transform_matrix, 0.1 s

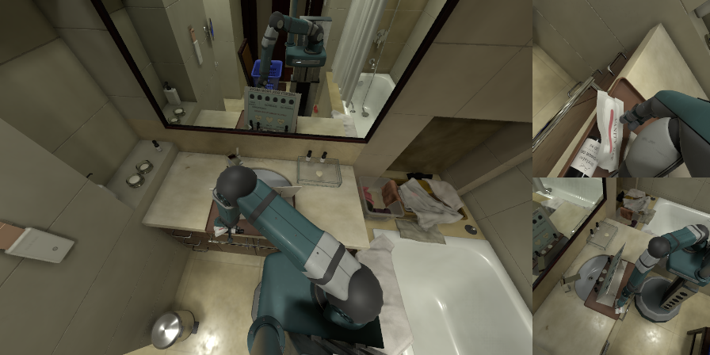R 312 428 833, 19 -25 -95, 12 97 -23, 95, tips 15 -8 124, 21 101 126, 4 102 125. Base. Head 8 55. Camera 12 183 1755, 57 8 -82, 14 -99 0
matrix: -0.975 0.115 0.190 0.312 0.065 0.966 -0.252 0.428 -0.212 -0.233 -0.949 0.833; gripper: 0.095; thumb: 0.015 -0.008 0.124; index: 0.021 0.101 0.126; middle: 0.004 0.102 0.125
base: 0.000 0.000 0.000
head: 0.140 0.959

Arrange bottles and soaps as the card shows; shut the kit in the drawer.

matrix: -0.974 0.114 0.196 0.312 0.062 0.966 -0.251 0.428 -0.218 -0.232 -0.948 0.822; thumb: 0.015 -0.008 0.125; index: 0.022 0.102 0.126; middle: 0.004 0.102 0.126
head: 0.140 0.957
